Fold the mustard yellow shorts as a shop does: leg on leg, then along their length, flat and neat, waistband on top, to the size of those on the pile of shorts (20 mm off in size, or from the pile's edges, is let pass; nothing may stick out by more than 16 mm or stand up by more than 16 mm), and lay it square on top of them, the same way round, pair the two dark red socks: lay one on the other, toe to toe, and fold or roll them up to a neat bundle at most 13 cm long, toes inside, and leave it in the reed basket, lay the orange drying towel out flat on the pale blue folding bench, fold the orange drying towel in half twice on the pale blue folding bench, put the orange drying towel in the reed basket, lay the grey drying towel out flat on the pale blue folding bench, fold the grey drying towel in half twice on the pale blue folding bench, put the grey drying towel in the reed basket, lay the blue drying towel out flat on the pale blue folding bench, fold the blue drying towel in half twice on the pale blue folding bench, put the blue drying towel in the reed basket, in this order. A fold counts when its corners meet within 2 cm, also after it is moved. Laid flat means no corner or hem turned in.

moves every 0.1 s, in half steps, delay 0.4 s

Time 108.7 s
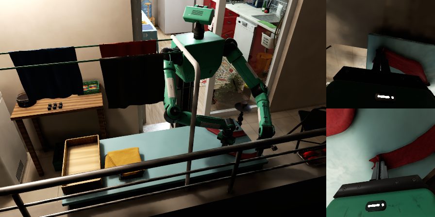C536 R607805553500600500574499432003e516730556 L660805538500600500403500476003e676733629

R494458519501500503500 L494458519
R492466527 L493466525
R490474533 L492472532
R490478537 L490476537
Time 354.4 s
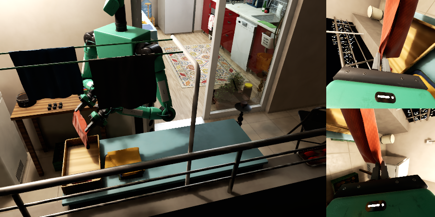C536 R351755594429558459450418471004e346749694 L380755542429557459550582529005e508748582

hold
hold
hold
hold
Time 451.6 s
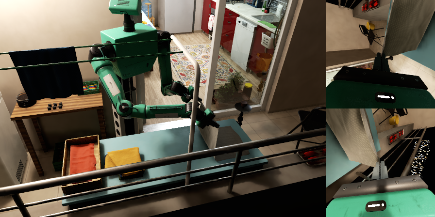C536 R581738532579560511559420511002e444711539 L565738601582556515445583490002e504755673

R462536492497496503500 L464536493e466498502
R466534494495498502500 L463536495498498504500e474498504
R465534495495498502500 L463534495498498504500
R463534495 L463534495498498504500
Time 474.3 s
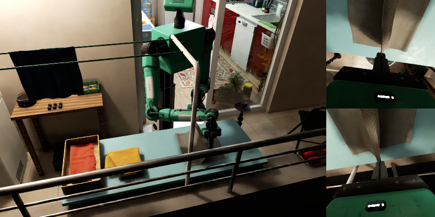C536 R576775527504598480597500523002e487737570 L559775596500600500403500477002e582753680

hold
hold
hold
hold
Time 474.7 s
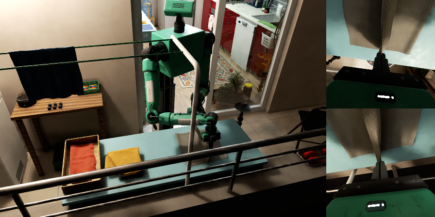C536 R575782527504598480597500523002e487745570 L559782596500600501403500477002e582761680

hold
R508502506500500504500 L510500507498500504500
R517504510498502510500 L519502511498500510500
R527506512497502516500 L527506512495500515500
R531508514496502518500 L533512515494500519500
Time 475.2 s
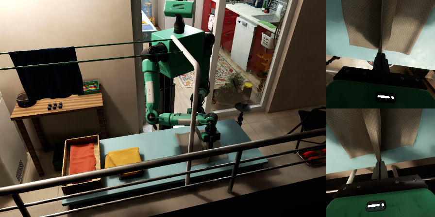C536 R575783527504598480597500523002e487746570 L558783596500600500403500477002e582762680

R533512515498504519500 L535514515494500519500
R534516513498504519500 L532516516496500520500
R532518512501502518500 L531518514496500518500
R530520511501502518500 L531522514495500515500
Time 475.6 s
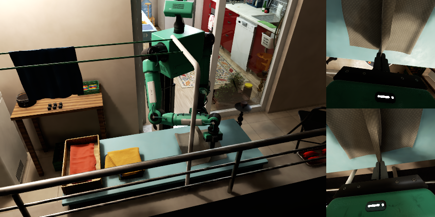C536 R579784528497598480597507522002e493745570 L562784598493600499403493477002e584763684

R530520511503502517500 L529524513496500514500
R528524510504502515500 L529526513496500514500
R528526510504502515500 L527526512496500514500
R526526510504502515500 L526528511496500514500
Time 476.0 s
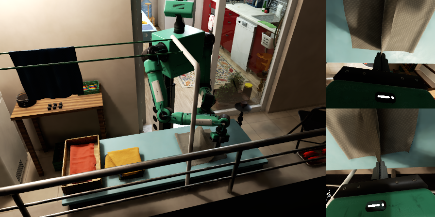C536 R586788531483596480596521520002e507742570 L570787601479598495405478477002e587764692

R527526508505502513500 L526528511496500514500
R527528508506502511500 L526528511497500512500
R527528508504500511500 L526528510498500510500
R525526509505500509500 L525528509499500508500
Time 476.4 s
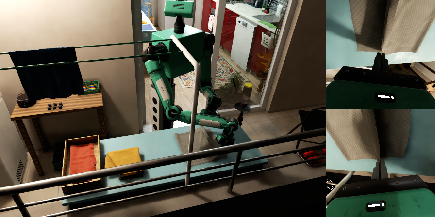C536 R593794533470594483593533519002e520738572 L576793603469595493408468478002e590764698

R517518505504500506500 L516522507
R509510504502500505500 L509514504498498504500
R501504503
L499500502500500500500
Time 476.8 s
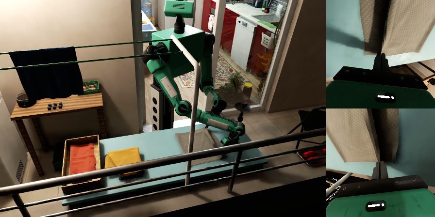C536 R600801535460591488589542520002e539728577 L583801605459591491412458479002e594764702

hold
hold
hold
hold
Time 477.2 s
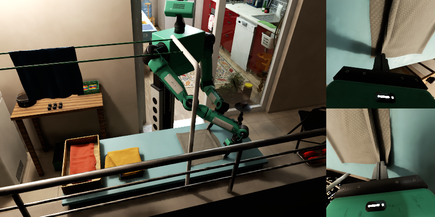C536 R602804536457590490587544521002e545724578 L585803606457590489413456479002e594764703

hold
R495496502
hold
hold
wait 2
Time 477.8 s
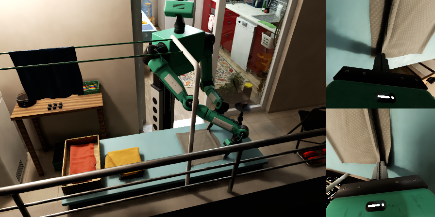C536 R602804536457590490587544521002e545724578 L585803606457590490413456479002e594764703

R497496501502500495518 L496498500501500494518
R496496500503500488500 L496496498502500490500
L496494498
R496498500502500496500
hold
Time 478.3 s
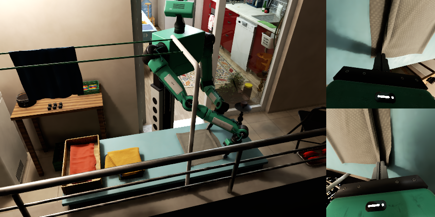C536 R602804536458590490588544521003e544724578 L585804606458590490412457479002e594764703

hold
L499500502499500497500
hold
L497498501500500500500
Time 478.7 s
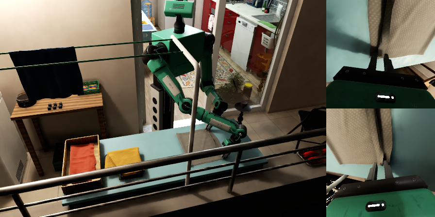C536 R601803535463592491590538522020e539728576 L585803605461592491411460478020e594764703

hold
hold
hold
hold
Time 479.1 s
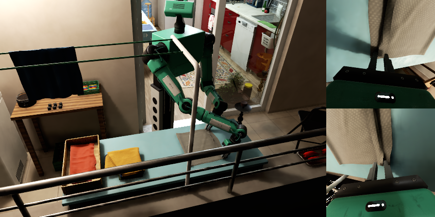C536 R602803535462592491590539522020e539728576 L585803605462592490411461479020e594764703

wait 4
R497498503501500494505 L499498502501500494505
R497498503503500488515 L499500502504500486515
R497498503504500482500 L499500502506500481500
R498500504505500478503 L497500501506502476503
R497502503507500475500 L500500500505502474500
R497500503507500475500 L500500500505500474500
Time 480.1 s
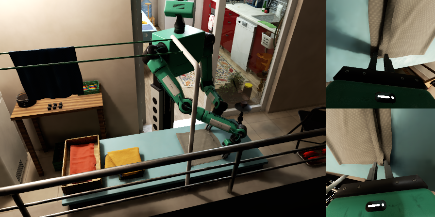C536 R602803536464593491590537522025e538729576 L585803605463593491410462478024e594764703

R497500501507500475500 L499500502507500475500
R499502502505500474500 L499500502507500475500
R499502502505500474500 L499502502507500475500
R501500503507498475500 L499502502507500475500
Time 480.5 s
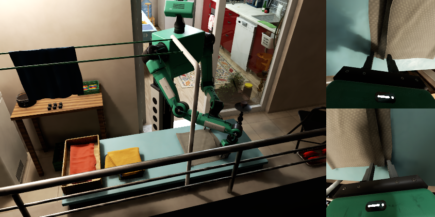C536 R602804536479598495595521523038e528736575 L585803605480598495405479478038e595764701

R506500505506498481500 L505500502504500480500
R513500506503500488497 L514498504503500488497
R519498506501500494497 L519500506501500494497
R521498507 L521500507
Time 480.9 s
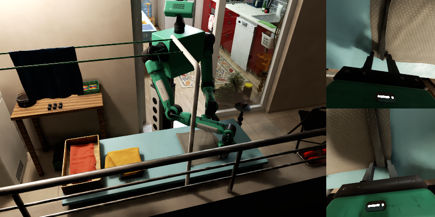C536 R601804536499600499597501523038e517741575 L585804605499600500403499477038e595763697

R519498506 L519498506
R516498507 L519498506
R517496505 L519498506501500498500
R517498505 L517498505
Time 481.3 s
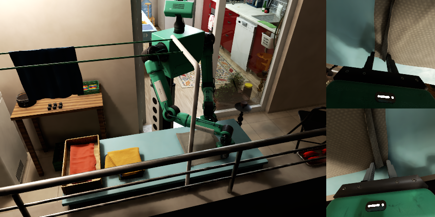C536 R604805536509600502597490524035e515743576 L587804606510599503403510477035e596763696

R514498504 L513498506
R507498503 L509500504
R503498503501500498500
L499498502
